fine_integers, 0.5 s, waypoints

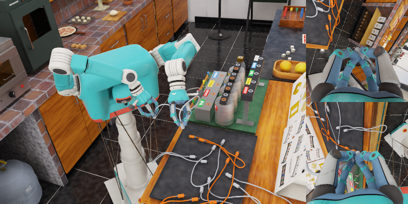R 399 38 237, 36 29 -89, -93 15 -33, 5, tips 0 -13 121, 4 0 116, 0 6 116, -15 0 122. L 667 46 372, 62 -29 -73, 74 53 41, 5, tips 0 17 123, 6 0 117, 0 -1 117, -10 0 122. Base. Camera 1462 -352 1138, -75 28 -59, 42 90 -11
39939,3786,23692,-17905,19713,-397,491,0,-1270,12062,409,0,11554,0,561,11608,-1523,0,12163,66733,4645,37229,12376,20477,950,496,0,1742,12330,625,0,11718,0,-94,11662,-1001,0,12182,0,0,0

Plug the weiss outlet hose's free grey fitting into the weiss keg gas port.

36974,3535,26066,-17861,19990,-1392,0,0,1533,9756,-2398,0,8561,0,-2427,8497,2570,100,7670,67764,5061,36319,12356,20472,962,0,0,-1929,9212,-2762,0,8075,0,2922,8102,2919,0,7508,0,0,0
